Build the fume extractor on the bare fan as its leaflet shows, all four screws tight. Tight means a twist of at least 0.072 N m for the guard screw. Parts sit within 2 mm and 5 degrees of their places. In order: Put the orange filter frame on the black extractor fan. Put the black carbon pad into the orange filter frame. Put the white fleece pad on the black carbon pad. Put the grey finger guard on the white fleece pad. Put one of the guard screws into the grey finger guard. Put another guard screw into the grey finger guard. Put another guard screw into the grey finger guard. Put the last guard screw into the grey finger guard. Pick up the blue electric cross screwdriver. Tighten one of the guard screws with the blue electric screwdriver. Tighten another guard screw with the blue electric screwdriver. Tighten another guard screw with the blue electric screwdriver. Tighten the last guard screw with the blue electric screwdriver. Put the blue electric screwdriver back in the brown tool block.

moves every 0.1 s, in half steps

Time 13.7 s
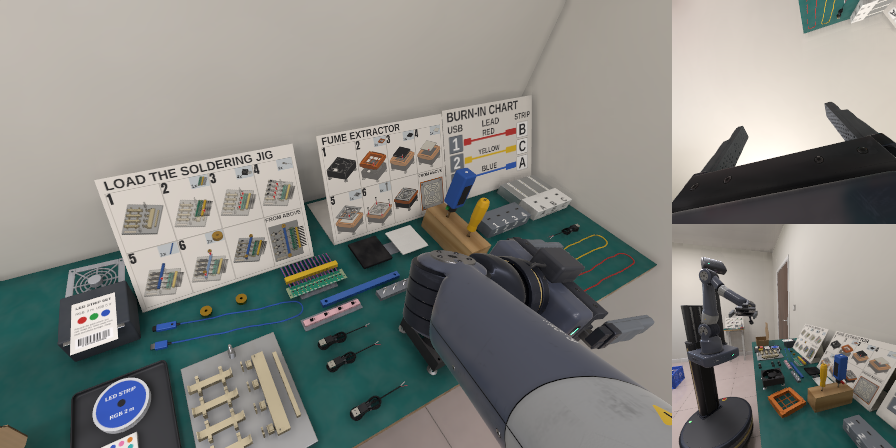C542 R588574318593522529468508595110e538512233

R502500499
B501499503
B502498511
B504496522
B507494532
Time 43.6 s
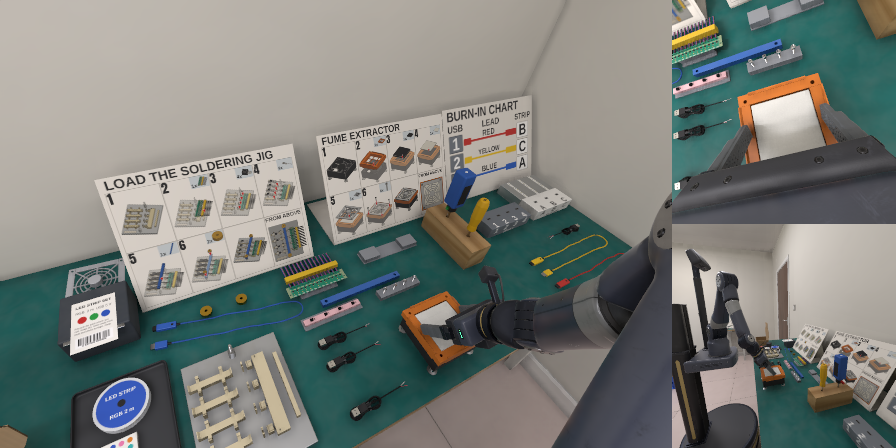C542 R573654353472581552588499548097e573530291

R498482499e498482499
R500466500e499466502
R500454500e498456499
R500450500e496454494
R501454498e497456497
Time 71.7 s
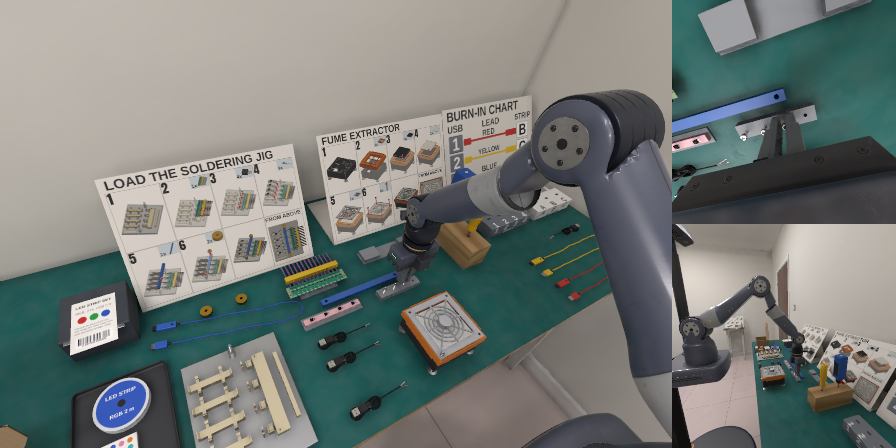C542 R558667386500600501588500548008e578540340

R503486499
R503472499
R501460496
R505452493
R519436477
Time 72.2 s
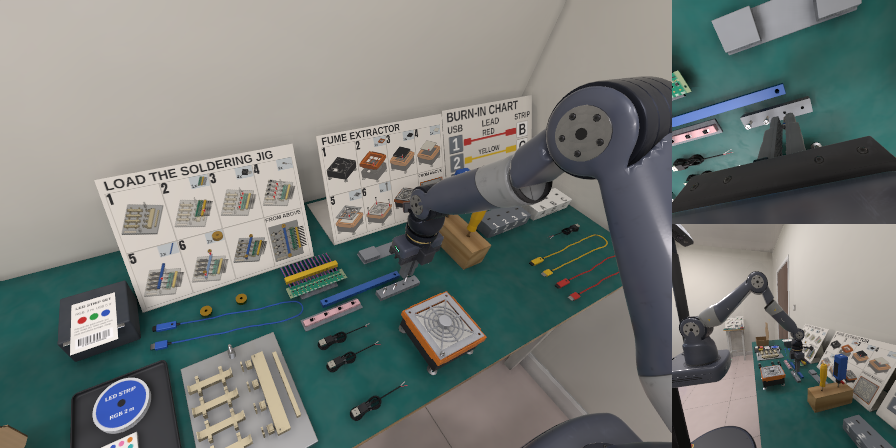C542 R558659386500600501588500548008e580534337

R538424455
R556432431
R569448413
R577466403
R578480399
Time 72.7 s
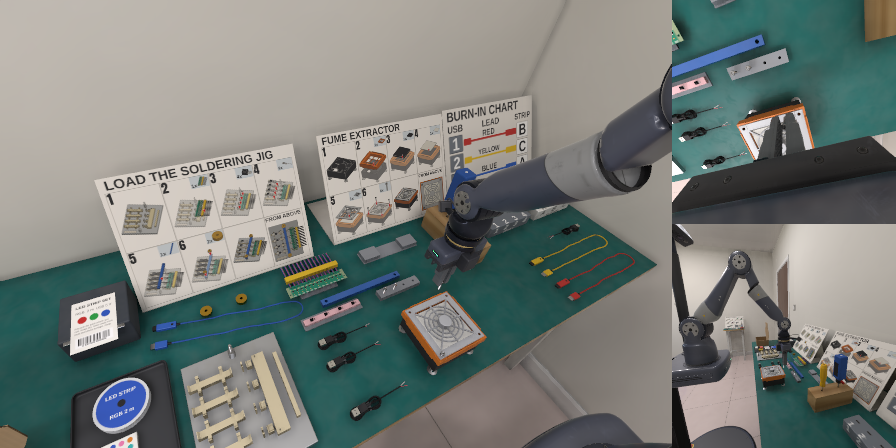C542 R573643367499600501588500548008e590515321

R578496401
R572508410
R552520434
R529524464
R512518485
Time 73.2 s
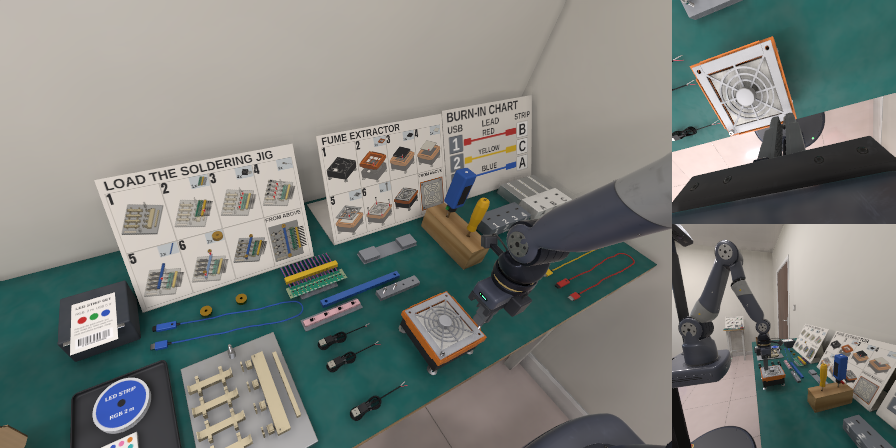C542 R589646347500600501588500548008e597509315

R503506497
hold
hold
R504504500
R507508498
R506510500
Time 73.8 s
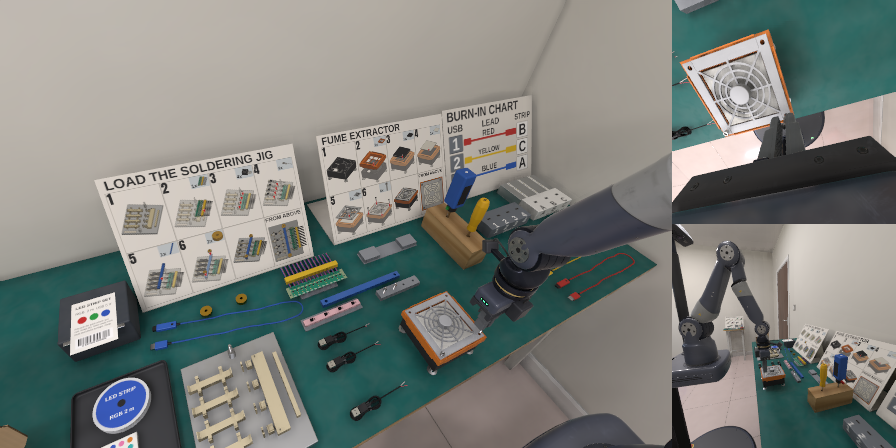C542 R590648346500600501588500548008e597510317

R502510501
R500508500
R501508498
hold
hold
